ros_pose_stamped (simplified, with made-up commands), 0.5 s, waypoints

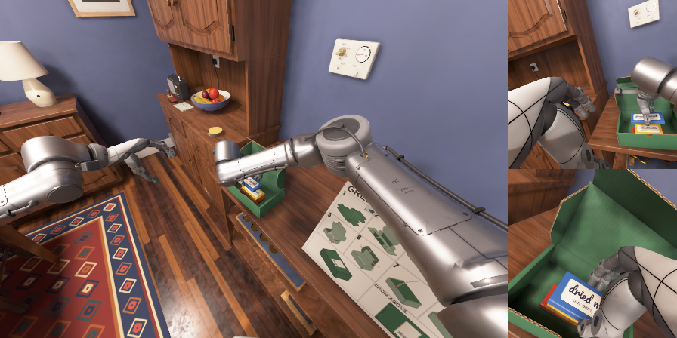R 706 62 916, 2 3 -100, 72 -70 -1, 50, tips 13 17 134, 25 82 136, 7 83 136, -11 83 131. L 559 311 1103, 22 -46 -86, -92 21 -34, 75, tips 11 -5 134, 25 -97 135, 6 -96 136, -11 -97 131. Base. Camera 155 -5 1464, 75 6 -66, 7 -100 -1
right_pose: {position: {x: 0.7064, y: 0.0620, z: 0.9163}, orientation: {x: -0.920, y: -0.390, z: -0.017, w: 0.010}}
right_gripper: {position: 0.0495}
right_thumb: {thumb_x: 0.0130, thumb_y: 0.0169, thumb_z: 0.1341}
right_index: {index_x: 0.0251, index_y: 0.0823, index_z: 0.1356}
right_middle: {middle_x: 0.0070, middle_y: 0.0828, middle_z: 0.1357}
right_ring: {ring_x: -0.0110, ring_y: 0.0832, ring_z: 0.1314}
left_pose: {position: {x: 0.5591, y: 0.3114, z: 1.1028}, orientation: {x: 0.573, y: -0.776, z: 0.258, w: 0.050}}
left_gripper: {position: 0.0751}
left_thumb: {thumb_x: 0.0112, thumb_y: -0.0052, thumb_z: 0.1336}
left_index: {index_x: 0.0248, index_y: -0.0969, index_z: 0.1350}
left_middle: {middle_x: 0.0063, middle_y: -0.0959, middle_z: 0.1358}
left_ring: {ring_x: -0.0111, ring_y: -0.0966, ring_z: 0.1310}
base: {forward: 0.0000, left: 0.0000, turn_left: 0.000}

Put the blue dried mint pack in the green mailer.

right_pose: {position: {x: 0.7105, y: 0.0590, z: 0.9153}, orientation: {x: -0.919, y: -0.393, z: -0.023, w: 0.010}}
right_gripper: {position: 0.0355}
right_thumb: {thumb_x: 0.0140, thumb_y: 0.0348, thumb_z: 0.1311}
right_index: {index_x: 0.0246, index_y: 0.0727, index_z: 0.1343}
right_middle: {middle_x: 0.0067, middle_y: 0.0768, middle_z: 0.1344}
right_ring: {ring_x: -0.0116, ring_y: 0.0812, ring_z: 0.1314}
left_pose: {position: {x: 0.5586, y: 0.3115, z: 1.1035}, orientation: {x: 0.573, y: -0.776, z: 0.258, w: 0.050}}
left_gripper: {position: 0.0761}
left_thumb: {thumb_x: 0.0116, thumb_y: -0.0060, thumb_z: 0.1337}
left_index: {index_x: 0.0248, index_y: -0.0968, index_z: 0.1350}
left_middle: {middle_x: 0.0062, middle_y: -0.0967, middle_z: 0.1348}
left_ring: {ring_x: -0.0111, ring_y: -0.0965, ring_z: 0.1310}
base: {forward: -0.0001, left: -0.0003, turn_left: 0.001}
